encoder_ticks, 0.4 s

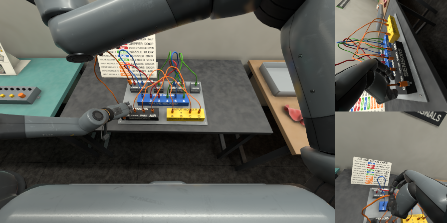R joints 118 21 -88 96 74 -80 135, 532 209 453, 16 31 -94, 90 -43 1, 0, tips 17 37 108, 24 51 109, 6 45 63, -14 42 56. L joints 55 80 -106 109 -43 -22 78, 509 245 100, 53 28 -80, -46 89 0, 25, tips 16 -26 123, 25 -67 124, 6 -67 124, -14 -67 121. Torso joints 773. Base. Head 0 57. Camera 120 0 714, 54 0 -84, 0 -100 0
3388,2292,1044,3144,2895,1135,3586,0,17,37,108,24,51,109,6,45,63,-14,42,56,2672,2957,838,3285,1558,1794,2941,25,16,-26,123,25,-67,124,6,-67,124,-14,-67,121,773,0,0,2048,2048,2700

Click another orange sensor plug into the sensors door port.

3389,2292,1047,3139,2897,1134,3580,0,18,43,105,23,45,105,6,45,63,-13,42,56,2672,2957,838,3284,1557,1794,2941,25,16,-26,123,26,-68,124,6,-67,124,-15,-68,121,773,0,0,2048,2048,2699
